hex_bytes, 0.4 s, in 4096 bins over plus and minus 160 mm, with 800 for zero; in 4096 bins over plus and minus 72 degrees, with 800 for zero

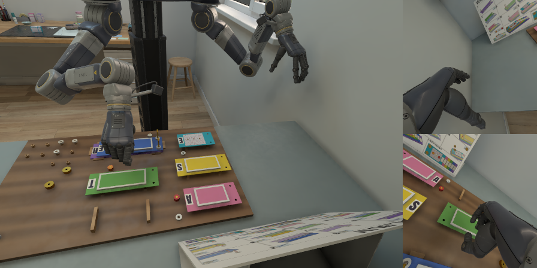R -169 435 423, 2 100 1, 14 1 -99, 13, tips 17 27 107, 17 67 108, 6 43 74, -10 40 66, -21 39 60. L 332 279 746, 3 100 -3, -56 4 83, 96, tips 15 12 123, 21 -106 124, 4 -106 125, -13 -107 122, -28 -104 102. Base. Camera 1311, 5 62 79, 100 -8 0

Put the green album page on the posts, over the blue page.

72B9A88688067D878BDD98008008008008008008008008008008008008008008008048007FF800800800000800800800800800800800800800800800800800800800800800800
